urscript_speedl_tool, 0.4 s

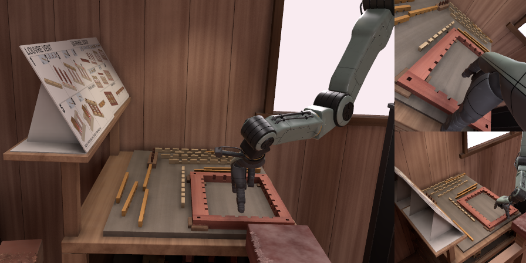R 145 476 1063, 1 100 -1, -2 1 100, 80, tips 20 -11 148, 21 123 149, 8 52 92, -14 49 80. Base. Camera 592, 1 26 97, 100 -5 0

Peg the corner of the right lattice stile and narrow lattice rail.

speedl(in_tool([0.004, 0.011, -0.002, 0.00, 0.01, -0.03]), a=5)
rq_move(92)
set_thumb([0.000, 0.015, 0.002])
set_index([-0.005, -0.013, 0.002])
set_middle([0.000, 0.001, -0.006])
set_ring([0.000, 0.000, 0.000])
set_base([0.000, 0.000, 0.000])
